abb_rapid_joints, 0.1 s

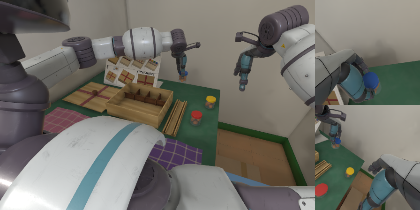R joints 101 75 -43 113 -106 85 -147, 689 -439 1081, -1 0 -100, 100 0 -1, 119, tips 21 -14 152, 30 130 154, 6 130 155. L joints 125 8 -87 72 54 -79 87, 924 -163 971, 7 -18 -98, -95 -30 -1, 44, tips 21 -25 153, 30 -93 154, 6 -86 154. Torso joints 338. Base. Camera 28 -269 1376, 77 23 -60, 29 -96 1
T_ROB_R: MoveAbsJ [101.2,75.2,-43.2,112.6,-105.8,84.9,-147.5], vmax, fine, tool0;
T_ROB_R: g_MoveTo 119.0;
T_ROB_R: Set_thumb [21.3,-13.6,151.9];
T_ROB_R: Set_index [30.0,129.6,153.6];
T_ROB_R: Set_middle [5.7,130.2,154.5];
T_ROB_L: MoveAbsJ [124.9,7.9,-87.0,71.9,54.1,-78.8,87.5], vmax, fine, tool0;
T_ROB_L: g_MoveTo 43.9;
T_ROB_L: Set_thumb [21.2,-25.0,152.9];
T_ROB_L: Set_index [29.6,-92.9,154.3];
T_ROB_L: Set_middle [5.7,-85.8,153.8];
Set_torso [338.4];
Set_base [0.0,0.0,0.0];

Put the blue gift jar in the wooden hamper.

T_ROB_R: MoveAbsJ [101.2,75.1,-43.3,112.7,-105.9,85.0,-147.4], vmax, fine, tool0;
T_ROB_R: Set_thumb [21.2,-13.5,151.9];
T_ROB_L: MoveAbsJ [125.1,10.7,-87.4,79.9,53.6,-87.0,97.9], vmax, fine, tool0;
T_ROB_L: g_MoveTo 29.3;
T_ROB_L: Set_thumb [22.3,-40.8,150.0];
T_ROB_L: Set_index [29.2,-81.3,152.5];
T_ROB_L: Set_middle [6.0,-80.6,152.2];
Set_base [0.1,0.0,0.0];
